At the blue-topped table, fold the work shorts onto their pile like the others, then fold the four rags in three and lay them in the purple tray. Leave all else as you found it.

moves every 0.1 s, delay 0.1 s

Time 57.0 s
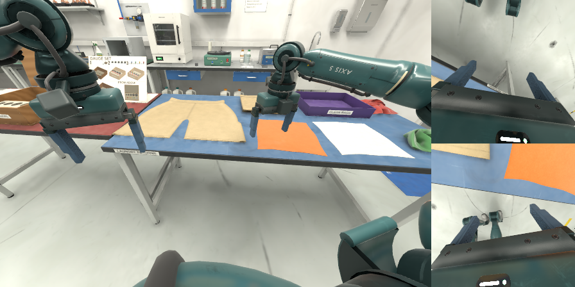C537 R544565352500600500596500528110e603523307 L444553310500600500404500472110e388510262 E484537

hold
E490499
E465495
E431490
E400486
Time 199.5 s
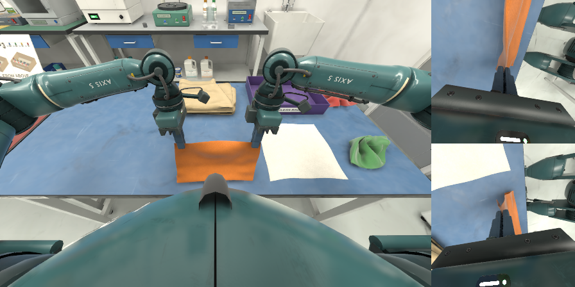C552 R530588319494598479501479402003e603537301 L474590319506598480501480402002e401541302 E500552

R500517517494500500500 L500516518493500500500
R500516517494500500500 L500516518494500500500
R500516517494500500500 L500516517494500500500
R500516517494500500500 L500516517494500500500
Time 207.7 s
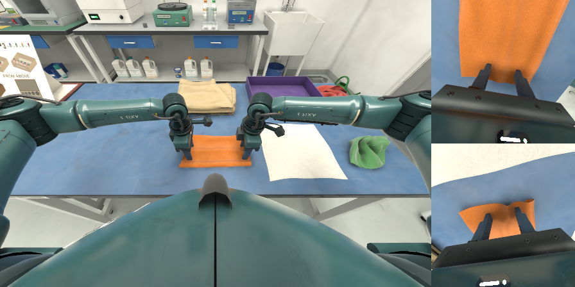C552 R528616333494600502501502400050e598546304 L474617333504600501501501400050e404550303 E500552

L500503500500500500497
hold
hold
R501503499499500500497 L499503500500500500497
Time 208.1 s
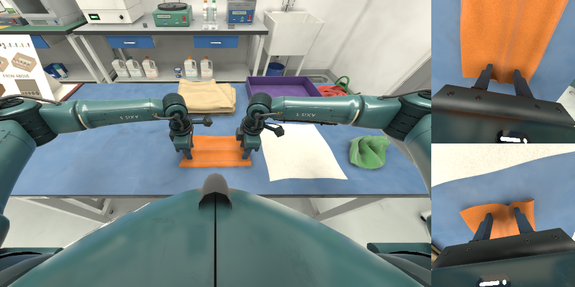C552 R528616333495600502501502400047e598546304 L475617333505600502501502400045e404550303 E500552

hold
hold
R501503500500500500497 L500503500500500500497
hold
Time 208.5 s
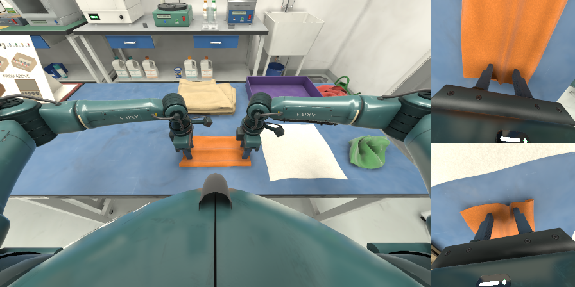C552 R528616333495600502501502400044e598546304 L475617333505600502501502400042e404550303 E500552

hold
R500503499499500500497 L499503500499500500497
hold
hold
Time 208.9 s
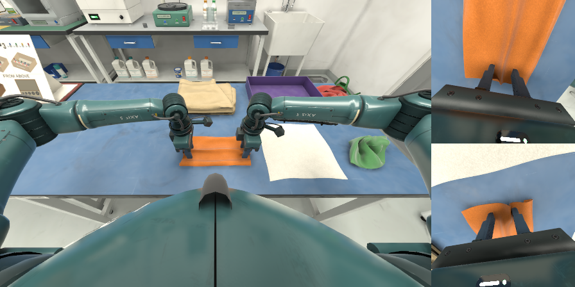C552 R528616333495600502501502400038e598546304 L474617333505600502500502400036e404550303 E500552

hold
R501503499500500500496 L500503500500500500497
L500503500500500500508
hold
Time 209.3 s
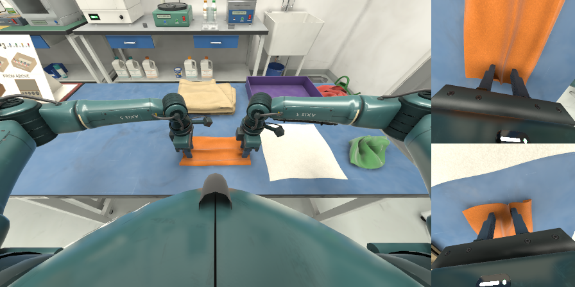C552 R528616333495600502501502400035e598546304 L475617333505600502500502400034e404550303 E500552

R501503500499500500500
R501503500499500500497 L499503500500500500497
hold
hold
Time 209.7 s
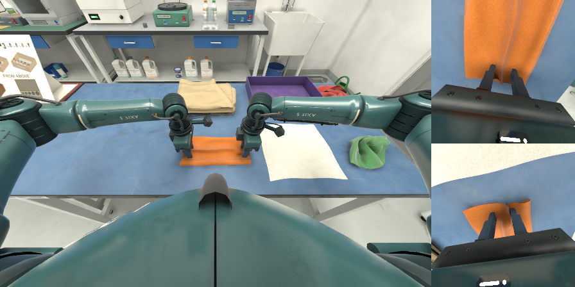C552 R528616333495600502501502400032e598546304 L474617333505600502500502400032e404550303 E500552

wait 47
R500503499499500500496 L500503500499500500496
hold
hold
R501503499
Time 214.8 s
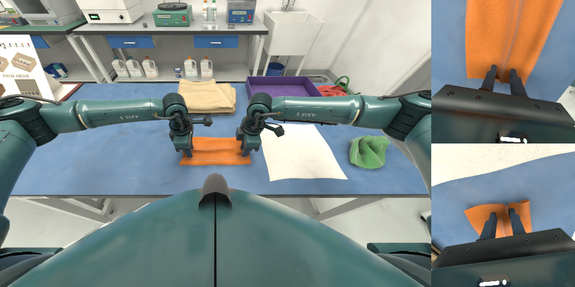C552 R528616333495600502501502400028e598546304 L475617333505600502500502400028e404550303 E500552

R501503499500500500497 L499503499500500500496
hold
R501503499499500500497
hold
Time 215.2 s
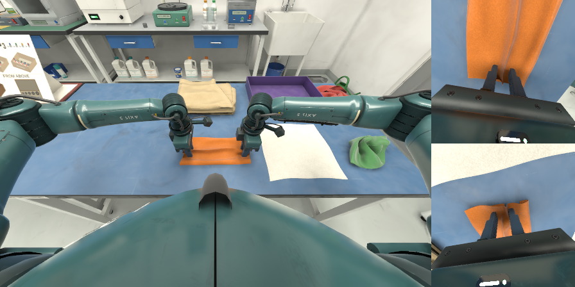C552 R528616333495600502501502400023e598546303 L474617333505600502500502400025e404550303 E500552

R501503499499500500497 L500503500499500500496
hold
hold
hold
R500503499499500500497 L500503499500500500497
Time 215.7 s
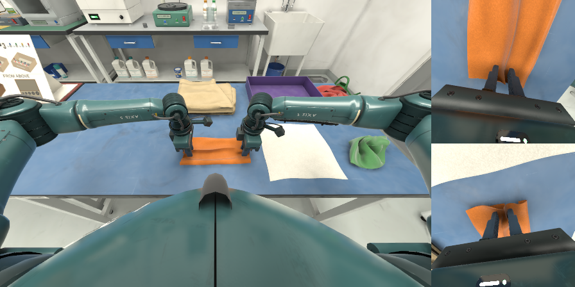C552 R528616333495600502501502400020e598546303 L475617333505600502500502400021e404550303 E500552

hold
L499503499499500500497
hold
R501503499500500500497 L499503499499500500497
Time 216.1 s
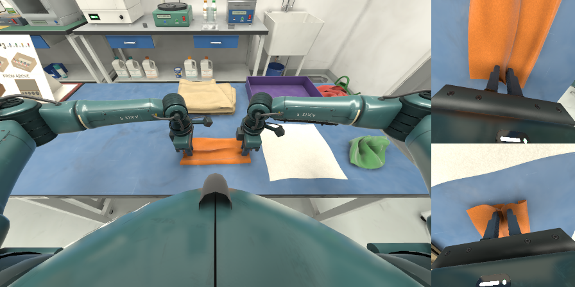C552 R528616333495600502501502400018e598546303 L474617333505600502500502400016e404550303 E500552

hold
hold
hold
R501503500499500499495 L500503500499499500497
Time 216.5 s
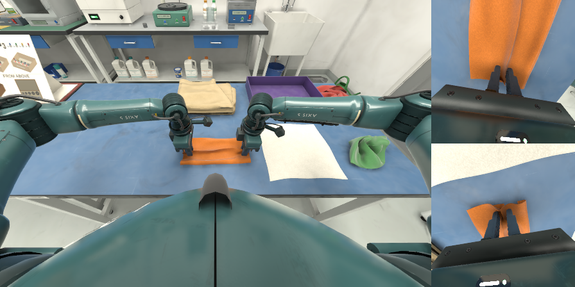C552 R528616333494600502501503400016e598546303 L474617333505600502500502400014e404550303 E500552

hold
R500503500
hold
R501503500499500500496 L500503499500500500497
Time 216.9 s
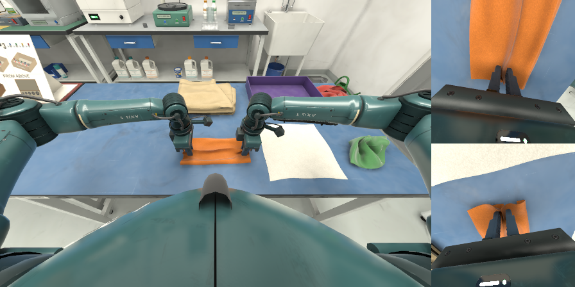C552 R528616333495600502501502400013e598546304 L474617333505600502501502400012e404550303 E500552

hold
hold
hold
R501503500500501500495 L499503500499500500495
R501503500500501500495 L499503500499500500495
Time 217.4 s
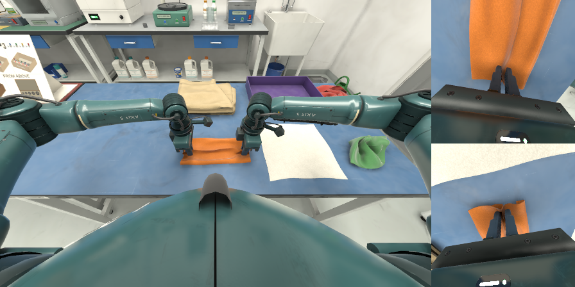C552 R528616333495600501501501400010e598546304 L475617333505600502501502400009e404550303 E500552

R501503500500500500500
hold
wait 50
R501497500499500500500 L499497501
R501492500 L499492501499500500500
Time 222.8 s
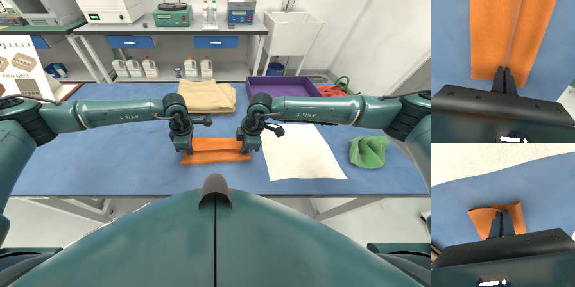C552 R528616333495600502501502400004e598546304 L474617332505600501501501400002e404550303 E500552

R500488501499500500500 L500488500
R500486500499500500500 L500486499499500500500
R500484500e500489501 L500484500
R500482500 L500482500
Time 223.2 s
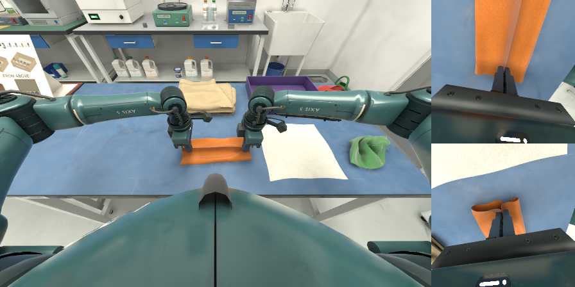C552 R528610333495600500501500400004e599544303 L474612332505600500501500400002e403548303 E500552

R500480501 L500480500
R500480501 L500480500
R500480500 L499481500
R500480500 L500481500
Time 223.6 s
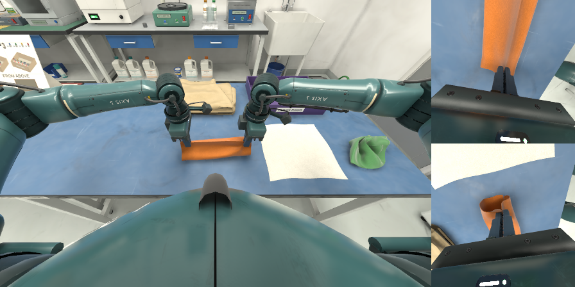C552 R528602333495600500501500400004e599540303 L474604332505600500501500400002e403545303 E500552

R500480500 L500480500e500487501
R500481500 L500480500
R500481500 L499481500
R500482501 L500482500
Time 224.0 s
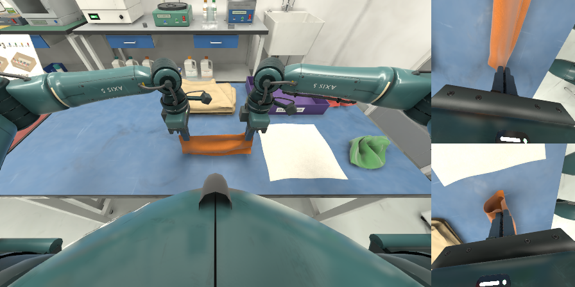C552 R528593333495600500501500400004e599536303 L474595332505600500501500400002e403540304 E500552

R500489500 L500488500
R500496500
hold
hold
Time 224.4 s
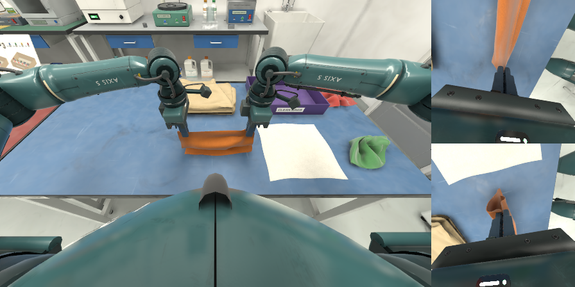C552 R528589333495600500501500400004e599534303 L474591332505600500501500400002e403537304 E500552

hold
hold
hold
hold
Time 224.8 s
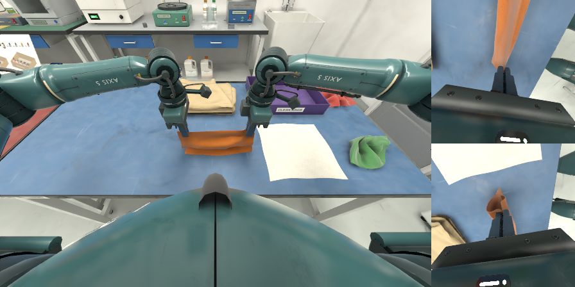C552 R528589333495600500501500400004e599534303 L474591332505600500501500400002e403537304 E500552

hold
hold
hold
hold
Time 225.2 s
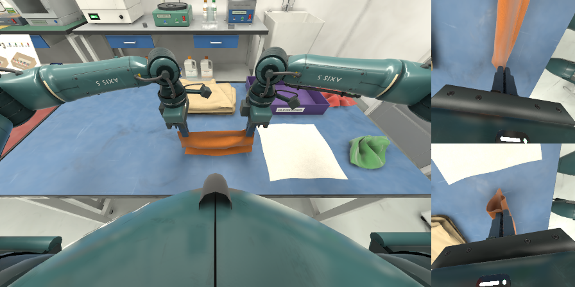C552 R528589333495600500501500400004e599534303 L474591332505600500501500400002e403538304 E500552

hold
hold
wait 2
R500487501501500500500 L500488501502500500500
R500475502503500500500 L500476502503500500500
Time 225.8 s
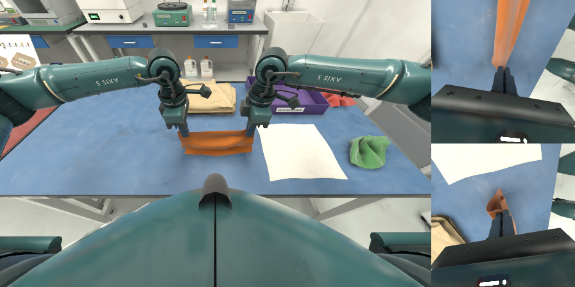C552 R528589333495600500501500400004e599534303 L474591332505600500501500400002e403537304 E500552

R500469502504500500500 L500469502504500500500
R500470503504501500500 L500470502504500500500
R500471503504501500500 L500471502504500500500
R500471503504500500500 L499470502504500500500
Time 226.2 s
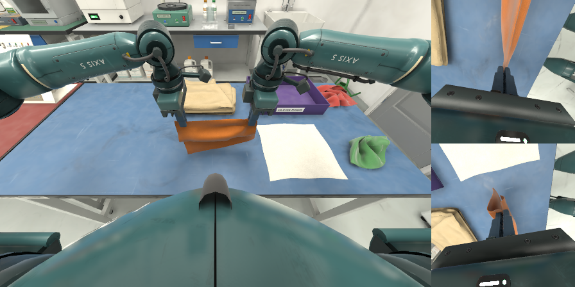C552 R528576334495600506500506400004e600528302 L475578333505600506501506400002e402532303 E500552

R500470503504500500500e499482497 L500470502504500500500
R500470503504500500500 L500471502504500500500
R500470502504500500500 L500471503504500500500
R500473502504500500500 L500472502504500500500
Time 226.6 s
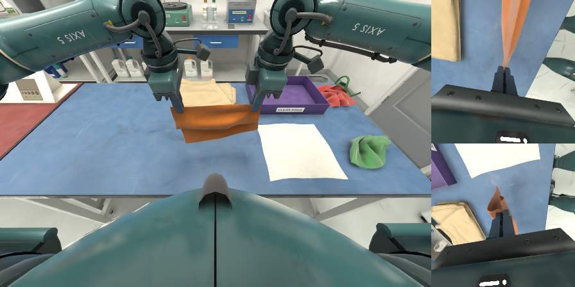C552 R528563335495599512500512401004e600521301 L474565334505599512501512401002e402526303 E500552

R500483502 L500483501
R500494501 L500494501
hold
hold
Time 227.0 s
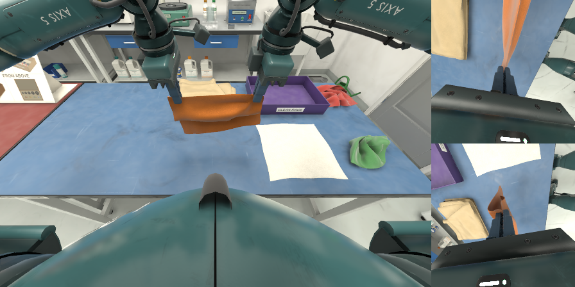C552 R528557335495599515500515401004e599518300 L474559335505599515501515401002e403523302 E500552

hold
hold
R500500500
hold
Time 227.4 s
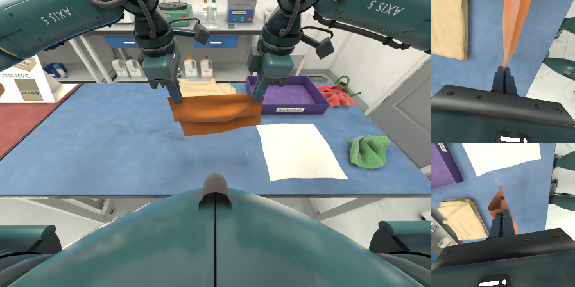C552 R528557335495599515500515401004e599518301 L474559335505599515501515401002e403523302 E500552

B501497500
B502493500
B503489500
B504486500
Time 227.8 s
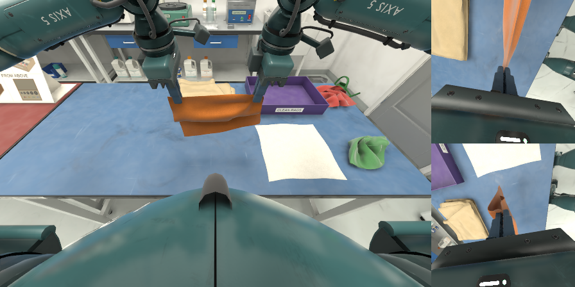C552 R528557335495599515500515401004e599518300 L474559335505599515501515401002e403523302 E500552

B505482501
B506479501
B507476500
B507474500
